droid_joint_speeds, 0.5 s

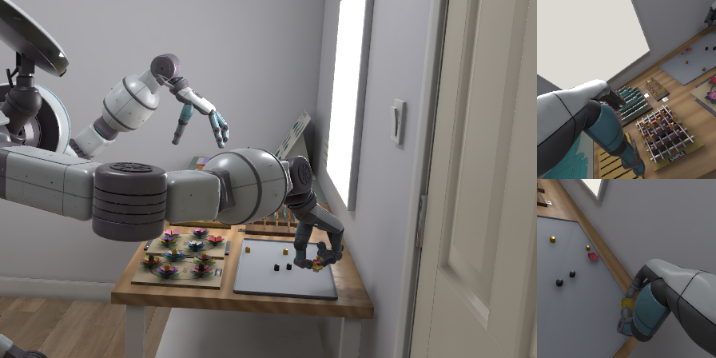R joints 124 35 -90 94 70 -56 32, 857 -12 55, 0 0 -100, 84 54 0, 12, tips 24 34 134, 26 78 136, 8 55 88. L joints 23 67 58 117 79 -101 7, 501 623 242, 0 0 -100, -100 0 0, 119, tips 21 14 152, 30 -130 154, 6 -130 154. Torso joints 275. Camera 742 -1548 538, -1 98 -18, 100 2 7

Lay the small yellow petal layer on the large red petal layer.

[0.03, -0.17, -0.05, 0.30, -0.19, -0.13, 0.39, 0.91, 0.000, 0.000, 0.000, 0.000, 0.000, 0.000, 0.000, 0.000, 0.000, 0.00, 0.00, 0.00, 0.00, 0.00, 0.00, 0.00, 0.00, 0.000, 0.000, 0.000, 0.000, 0.000, 0.000, 0.000, 0.000, 0.000, 0.000]
